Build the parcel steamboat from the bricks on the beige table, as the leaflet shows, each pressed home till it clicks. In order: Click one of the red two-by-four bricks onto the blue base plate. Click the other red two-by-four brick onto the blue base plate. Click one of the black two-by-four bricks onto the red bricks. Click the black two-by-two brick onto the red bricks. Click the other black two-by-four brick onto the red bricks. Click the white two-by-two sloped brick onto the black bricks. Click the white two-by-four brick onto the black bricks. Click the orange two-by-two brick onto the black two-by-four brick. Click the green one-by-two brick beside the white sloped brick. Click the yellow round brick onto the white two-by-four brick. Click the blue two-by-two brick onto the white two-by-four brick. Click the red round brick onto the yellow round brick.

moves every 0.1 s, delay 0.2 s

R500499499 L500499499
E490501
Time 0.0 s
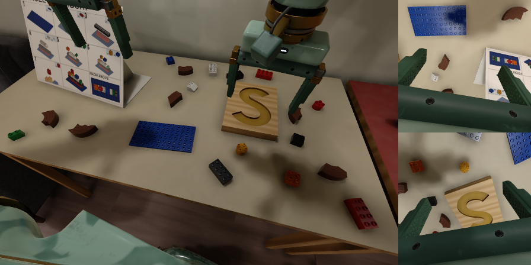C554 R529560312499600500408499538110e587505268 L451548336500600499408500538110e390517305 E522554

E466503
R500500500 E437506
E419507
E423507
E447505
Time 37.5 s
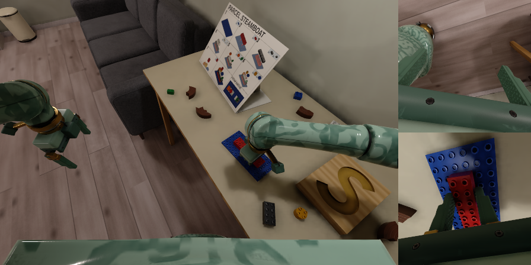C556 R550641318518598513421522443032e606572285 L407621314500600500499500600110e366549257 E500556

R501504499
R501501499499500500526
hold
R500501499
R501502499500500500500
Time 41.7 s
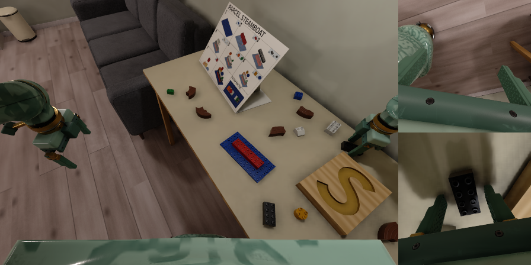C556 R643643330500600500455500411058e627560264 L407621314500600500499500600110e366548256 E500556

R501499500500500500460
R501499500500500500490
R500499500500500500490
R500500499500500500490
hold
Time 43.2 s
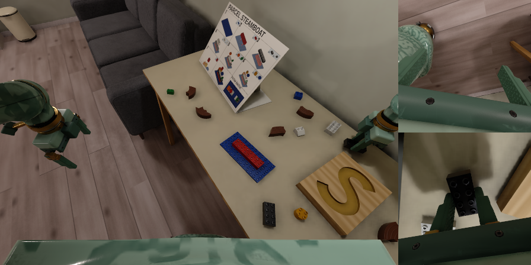C556 R642637330500600500454500411031e629557262 L407621314500600500499500600110e366548256 E500556

R449491492500508501500
R447495491499508501500
R447496491499508501500
R447497491500508500500
R446498491500508500500
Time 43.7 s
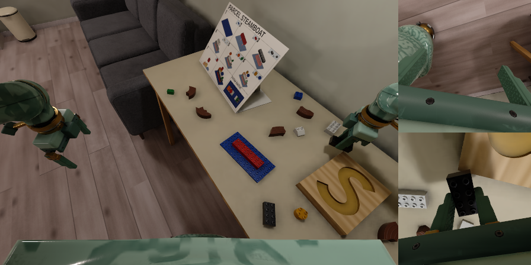C556 R619629326500600500443501418031e633552258 L407621314500600500499500600110e366549257 E500556

R446499491500508501500
R447499492500508501500
R447500492500507501500
R448501491500507500500
R448503491500508500500e485509524
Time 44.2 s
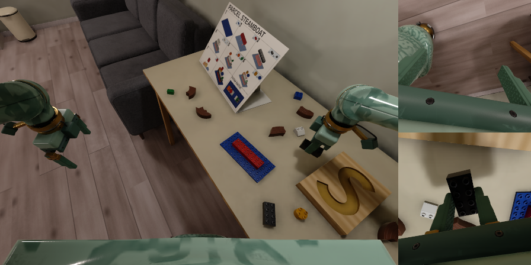C556 R591628321500600501432501427031e630555262 L407621314500600500499500600110e366549257 E500556

R448503491500508500500
R449503492500508501500
R452504492500507501500
R463506493500505500500
R475508495500504500500
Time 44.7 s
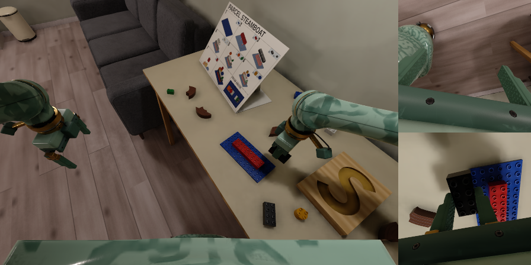C556 R561630316500600500421500438031e619562277 L407621314500600500499500600110e366548256 E500556

R487506497
hold
R500500500
hold
R500500499
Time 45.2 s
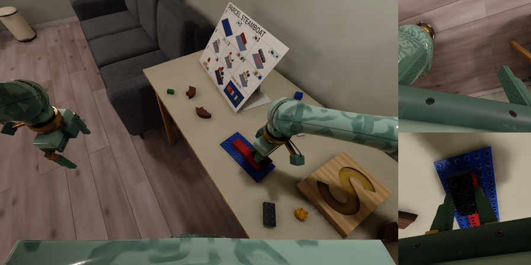C556 R552632314500600500419500442031e615564281 L407621314500600500499500600110e366548256 E500556

R497503497500499500500
R495506496500497500500
R496506497
R499504498
hold
hold
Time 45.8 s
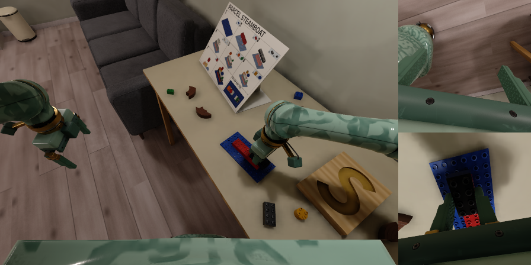C556 R550634313500600500420500440031e614566281 L407621314500600500499500600110e366548256 E500556

R500499500
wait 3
R500500500
R500501500
R500502499
R500503499
R500504499
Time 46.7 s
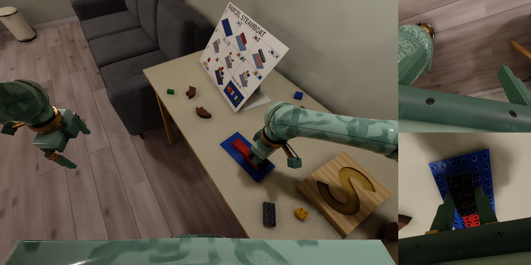C556 R550635313500600500420500440031e614566281 L407621314500600500499500600110e366548256 E500556

R500506500
R500509500
R500510500
R500509499
hold
